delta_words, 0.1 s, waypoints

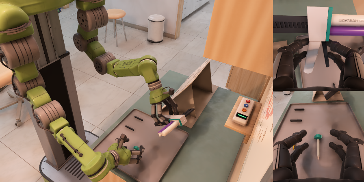R -13 784 612, 46 53 71, 84 0 -54, 54, tips 19 -35 147, 18 35 146, -18 35 147, -18 -35 146. L 143 714 711, 37 80 -48, -72 -8 -69, 34, tips 18 22 145, 18 -27 147, -18 -36 147, -18 30 145. Base. Camera 1597, 0 61 79, 100 0 0

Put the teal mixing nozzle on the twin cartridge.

R right 11 down 12 away 18 tipnear 1 open 1t500499500i500500500m500502500r500499500 L up 1 tipaway 0 close 15t500474488i500543479m499545481r499462484 B500500500
